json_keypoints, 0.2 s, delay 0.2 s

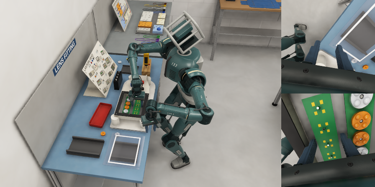R 406 107 83, 0 1 -100, 91 -41 0, 57. L 399 421 173, 1 -1 -100, 100 -1 1, 38. Base. Camera 684 1335 1364, -18 -71 -68, -97 26 -2
{"right": {"points": [405.5, 106.0, 203.1, 370.6, 122.4, 83.1, 440.9, 90.8, 83.1]}, "left": {"points": [398.1, 422.8, 292.8, 428.3, 421.1, 173.1, 370.3, 421.6, 172.5]}, "base": [0.0, 0.0, 0.000]}

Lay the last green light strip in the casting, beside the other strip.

{"right": {"points": [404.3, 106.7, 209.0, 369.2, 123.1, 89.1, 439.8, 91.5, 89.0]}, "left": {"points": [397.9, 423.1, 300.8, 428.1, 421.3, 181.1, 370.1, 421.8, 180.6]}, "base": [0.0, 0.2, 0.000]}
